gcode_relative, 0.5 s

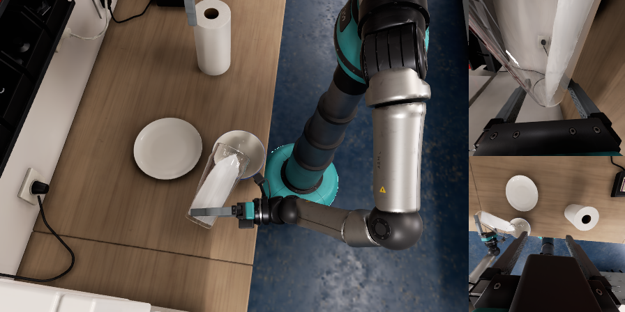R 398 47 421, 0 0 -100, 0 -100 0, 80. L 348 409 105, 98 16 -12, -9 -20 -98, 75. Camera 242 620 991, 4 -39 -92, -99 -15 1

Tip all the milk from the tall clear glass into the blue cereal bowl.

T2 G91 G1 X0.3 Y-0.2 Z5.7 A2.0 B-0.8 C-0.5 S64.9
